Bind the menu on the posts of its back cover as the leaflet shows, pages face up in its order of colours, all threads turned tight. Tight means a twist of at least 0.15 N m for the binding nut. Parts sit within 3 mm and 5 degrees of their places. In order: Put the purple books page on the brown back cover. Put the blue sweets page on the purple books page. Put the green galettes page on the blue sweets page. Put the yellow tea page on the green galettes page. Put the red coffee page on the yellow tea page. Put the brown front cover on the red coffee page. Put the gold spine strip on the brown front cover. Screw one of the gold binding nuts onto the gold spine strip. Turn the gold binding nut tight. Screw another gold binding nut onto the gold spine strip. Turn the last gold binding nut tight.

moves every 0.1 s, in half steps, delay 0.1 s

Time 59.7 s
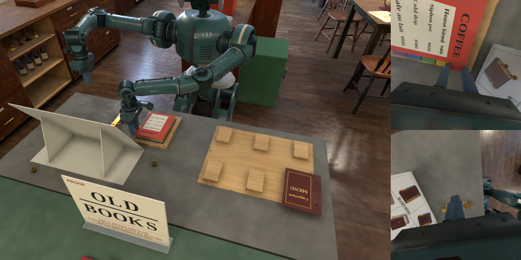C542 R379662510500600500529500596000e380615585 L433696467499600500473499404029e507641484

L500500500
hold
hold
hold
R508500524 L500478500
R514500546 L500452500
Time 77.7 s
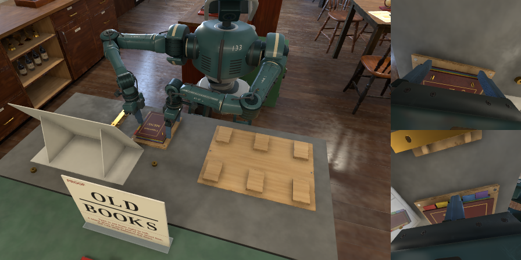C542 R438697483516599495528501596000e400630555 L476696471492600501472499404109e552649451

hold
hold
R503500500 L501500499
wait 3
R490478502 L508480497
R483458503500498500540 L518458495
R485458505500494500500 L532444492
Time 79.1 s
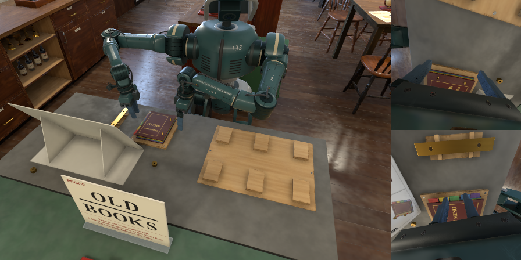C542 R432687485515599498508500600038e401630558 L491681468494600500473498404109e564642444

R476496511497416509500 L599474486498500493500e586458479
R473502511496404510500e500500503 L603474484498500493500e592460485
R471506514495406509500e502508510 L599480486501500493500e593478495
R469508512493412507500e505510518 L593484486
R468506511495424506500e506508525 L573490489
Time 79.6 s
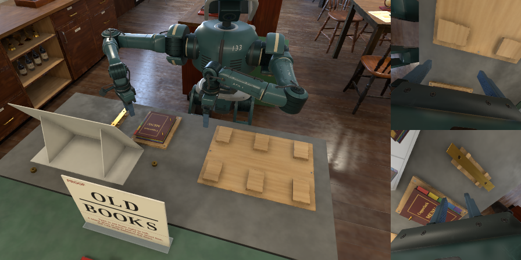C542 R425687488505600503434501575040e401631559 L518674464499600500473499404109e588632439

R468508511496438504500e508510524 L555498491
R466510512494454503500e509514531 L532500495
R465510514496468502500 L516500498
R465510514499482501500
R468510514
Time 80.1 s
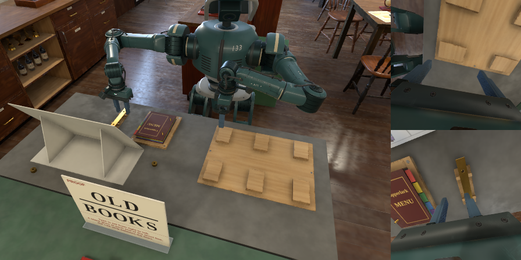C542 R416689492500600499405500531040e403634566 L531672463499600500473500404109e601632440

R480506509
R492502503500500500500
R497500500
hold
hold
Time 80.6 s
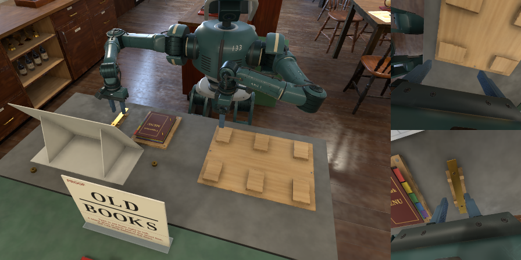C542 R411690493500600499404500528040e404634569 L531673463500600500473500404109e601632440

R497514500
R493526502
R490534502
R490536502
R494530500
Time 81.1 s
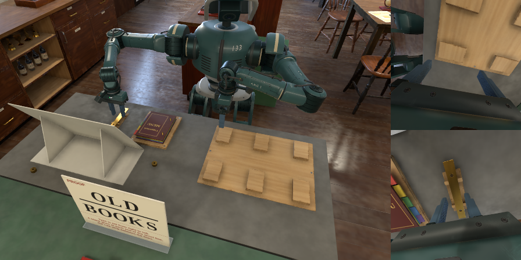C542 R410696494500600500404500528040e404634569 L531672463500600500473500404109e601632440

R497522500
R500512500
hold
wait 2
R500500500500500500460
hold
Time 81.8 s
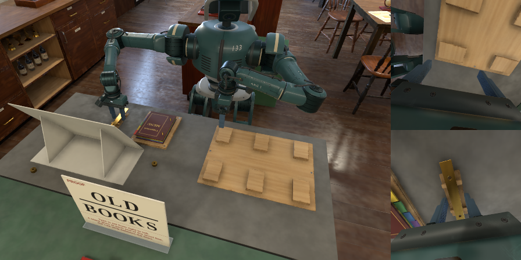C542 R409700494500600499404500528040e404634568 L531672463500600500473500404109e601632440

hold
hold
hold
hold
hold
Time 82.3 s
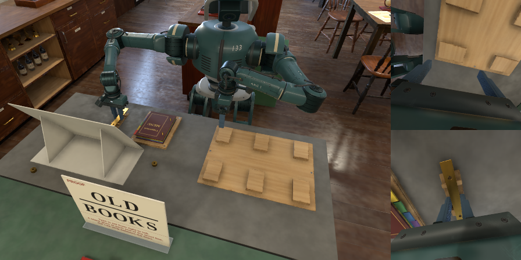C542 R409700494500600499404500528021e404634568 L531672463500600500473500404109e601632440

hold
R500478500
R501456499
R517448494
R534454488
R557472480
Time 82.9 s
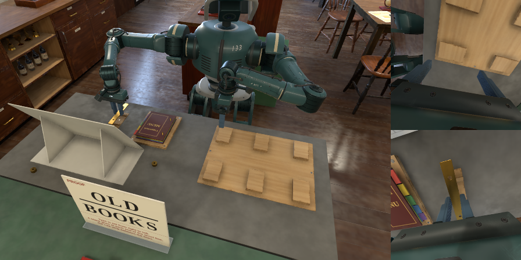C542 R412692493500600499404500528021e404634569 L531672463500600500473500404109e601632440

R577490474
R587498469
R587500469
R590500469
R590498469e495474412
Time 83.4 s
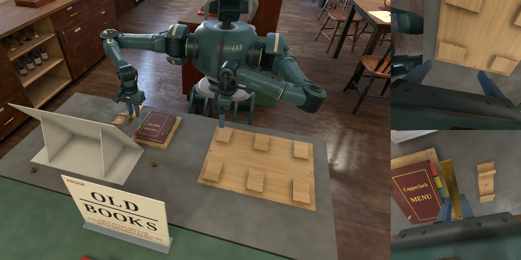C542 R434689485500600500404500528021e400630555 L531672463500600500473500404109e601632440

R593500469e500470401
R598500466e508466389
R594502468
R585502471
R569502477
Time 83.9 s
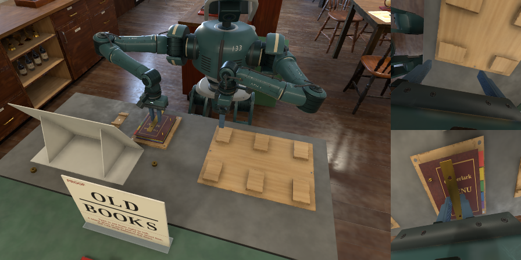C542 R459690477500600500404500528021e401622527 L531673463500600500473500404109e601632440

R550502482
R527502489
R513500495
hold
hold
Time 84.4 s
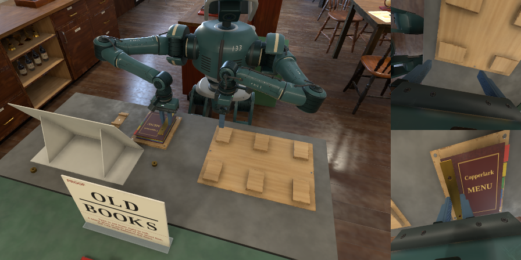C542 R469690474500600500404500528021e406620513 L531672463500600500473500404109e601632440

hold
R497508500
R497516500
R500514500
R501510501
R500508500
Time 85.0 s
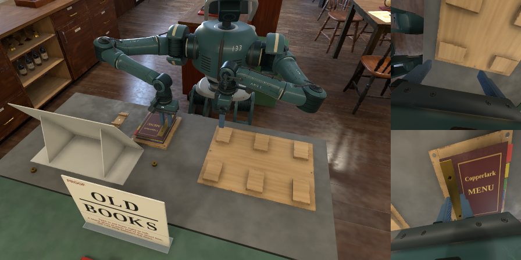C542 R469693474500600500404501528021e406621512 L531672463500600500473500404109e601632440

R500508500
hold
hold
hold
R499504501
R499508501
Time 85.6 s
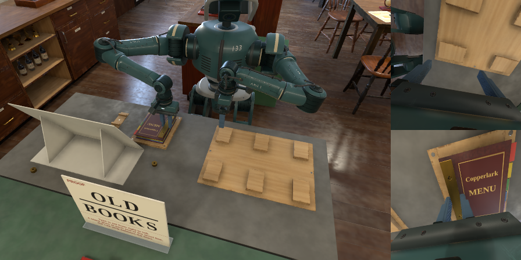C542 R469694474500600500404500528021e406622512 L531672463500600500473500404109e601632440

R500506500
R501502499500500500513
hold
R500500500
hold
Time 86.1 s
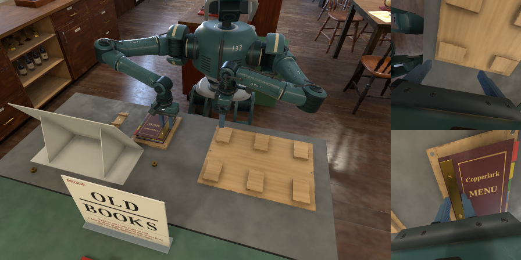C542 R469696474500600500404500528032e406623512 L531672463500600500473500404109e601632440

hold
hold
L496494472503512506500
L493488444505524513500
L491486422507530515500
L489482410508536518500
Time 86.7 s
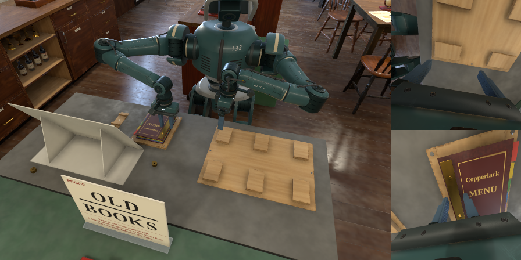C542 R469696474500600500404500528034e406623512 L530671457495600502464500407109e604633440

L489480407509540520500
L490480405512540519500
L489480407513540518500
L489478407515540517500
L489478407516540515500
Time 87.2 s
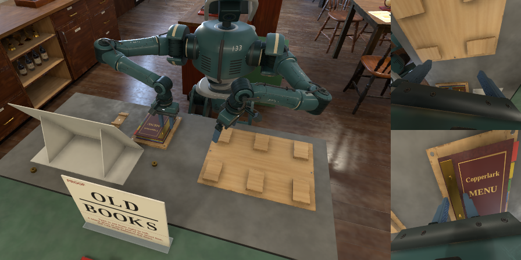C542 R469696474500600500404500528034e406623512 L527665431481597517433500426109e606635441

L490478411516538512500
L492482427513532510500e433468492
Re500494500 L496486444510524507500e440460496
L498490468504514504500e459470497
L497496486501506501500
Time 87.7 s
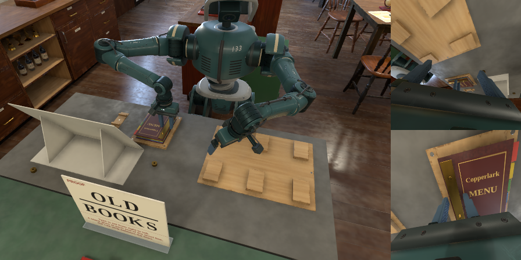C542 R469696474500600500404500528034e406622512 L525660409479590537413501451109e590629439

L498500496
hold
hold
R500478497500504500500 L526502511496494499500
R497458489500512500506 L553506523490488496500
